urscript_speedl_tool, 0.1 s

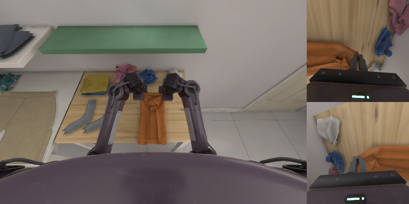R 68 542 392, -4 91 40, -2 40 -91, 6. L -71 542 396, 5 91 40, -2 -40 92, 6. Base. Head 0 58. Camera 679, 0 85 53, 100 0 0

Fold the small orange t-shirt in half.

speedl(in_tool([-0.008, 0.046, -0.088, 0.20, -0.01, -0.02]), a=5) # right
rq_move(238) # right
speedl(in_tool([0.001, -0.041, -0.087, -0.20, -0.01, 0.02]), a=5) # left
rq_move(238) # left
set_base([0.000, 0.000, 0.00])
set_head([0.00, 0.00])
